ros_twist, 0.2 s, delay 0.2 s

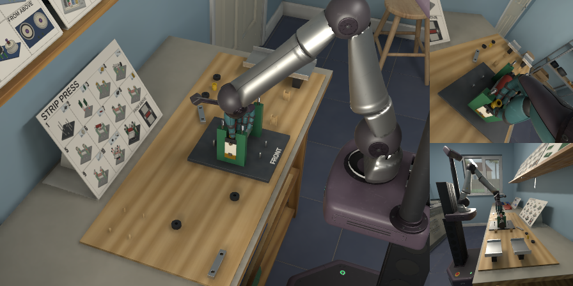R 456 -22 145, 0 -2 -100, 19 -98 2, 14, tips 15 32 125, 21 62 126, 4 61 125, -12 56 122, -28 58 110. Base. Camera 15 1202 1237, 28 -70 -66, -93 -38 0

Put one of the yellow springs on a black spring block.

twist: {linear: {x: 0.000, y: 0.000, z: 0.000}, angular: {x: 0.00, y: 0.00, z: 0.00}}
gripper: {position: 0.027}
thumb: {thumb_x: 0.002, thumb_y: -0.028, thumb_z: 0.000}
index: {index_x: 0.000, index_y: 0.026, index_z: 0.001}
middle: {middle_x: 0.000, middle_y: 0.027, middle_z: 0.000}
ring: {ring_x: 0.000, ring_y: 0.032, ring_z: 0.000}
little: {little_x: 0.000, little_y: 0.052, little_z: 0.000}
cmd_vel: {linear: {x: 0.000, y: 0.000}, angular: {z: 0.00}}
